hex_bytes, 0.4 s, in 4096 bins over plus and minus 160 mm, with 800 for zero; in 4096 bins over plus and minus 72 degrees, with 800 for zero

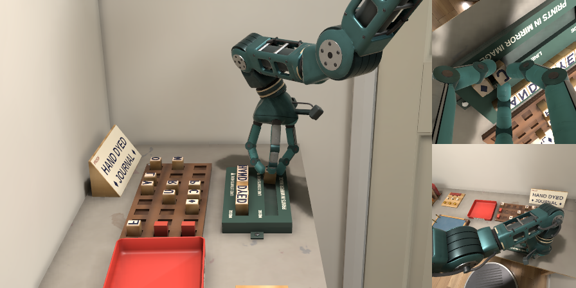R 100 549 1221, -10 92 -37, -86 -27 -44, 19, tips 0 -20 153, 11 6 150, -19 11 152. Camera 601, -1 37 93, 100 3 0

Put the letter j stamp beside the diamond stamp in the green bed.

7AD7F182D84882F824E3C8007B481A8008008007AD84082C
